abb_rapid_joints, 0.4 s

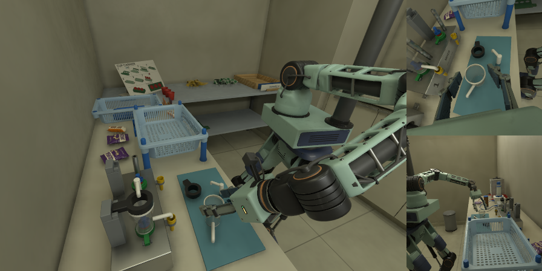R joints -102 83 -70 89 32 63 -88, 411 311 101, 41 -59 -69, -82 -57 0, 75. Torso joints 362. Base. Camera 515 655 509, -15 -86 -49, -99 16 3
MoveAbsJ [-102.0,83.0,-69.9,89.3,32.3,62.8,-88.1], vmax, fine, tool0;
g_MoveTo 75.1;
Set_torso [362.0];
Set_base [0.0,0.0,0.0];

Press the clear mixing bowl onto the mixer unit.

MoveAbsJ [-101.9,83.4,-69.3,89.2,32.6,62.3,-87.7], vmax, fine, tool0;
Set_base [-0.1,0.1,0.0];
